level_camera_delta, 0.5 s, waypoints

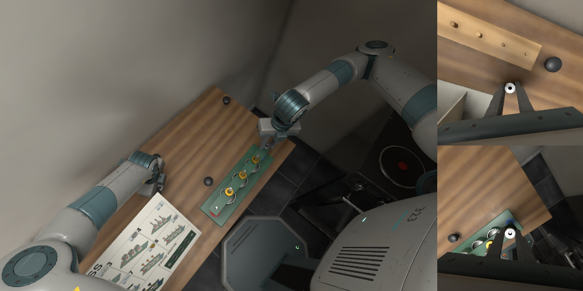R 229 750 349, 0 100 0, 100 0 9, 29. L -179 858 206, 0 100 0, 19 0 98, 28. Base. Camera 876, 5 91 41, 100 -6 0

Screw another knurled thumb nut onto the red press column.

R500501501500641500472 L500500500500500500490
